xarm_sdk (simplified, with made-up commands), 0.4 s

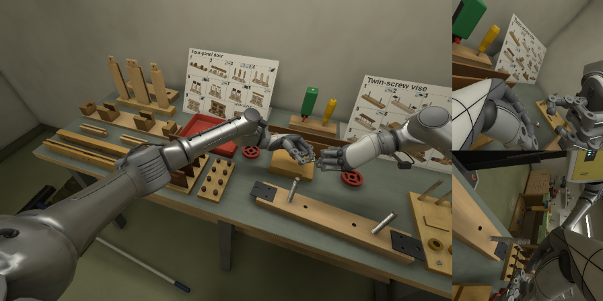R 619 -186 978, 48 61 -63, -77 64 3, 9, tips 17 33 122, 18 69 124, 6 47 80, -11 43 71. L 635 -164 944, -63 -74 -23, -77 63 11, 0, tips 19 -44 122, 19 -58 124, 7 -47 73, -11 -45 65. Base. Head 11 46. Camera 136 13 1470, 68 13 -72, 18 -98 0
right.set_servo_cartesian([618.6, -185.7, 978.5, 176.9, 51.2, -132.0])
right.set_gripper_position(77)
right.move_thumb(16.7, 32.6, 122.2)
right.move_index(18.0, 69.1, 123.6)
right.move_middle(6.4, 47.3, 80.1)
right.move_ring(-10.6, 43.4, 71.4)
left.set_servo_cartesian([635.4, -164.2, 944.2, 154.7, -75.2, -104.6])
left.set_gripper_position(0)
left.move_thumb(18.5, -43.8, 122.4)
left.move_index(19.4, -57.8, 123.6)
left.move_middle(6.9, -47.2, 73.1)
left.move_ring(-10.8, -45.2, 65.0)
base.move(0.0, 0.0, 0.0)
head.move(10.7, 45.9)

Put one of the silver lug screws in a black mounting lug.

right.set_servo_cartesian([623.0, -178.2, 971.4, 177.1, 52.3, -132.8])
right.set_gripper_position(74)
right.move_thumb(17.0, 32.5, 122.3)
right.move_index(17.7, 69.2, 123.6)
right.move_middle(6.2, 46.5, 80.4)
right.move_ring(-10.6, 43.4, 71.5)
left.set_servo_cartesian([635.3, -164.2, 944.3, 154.7, -75.2, -104.6])
left.set_gripper_position(2)
left.move_thumb(17.5, -47.8, 121.4)
left.move_index(19.6, -54.5, 122.0)
left.move_middle(6.4, -47.8, 72.7)
left.move_ring(-10.7, -45.2, 65.0)
base.move(0.2, -0.1, 0.0)
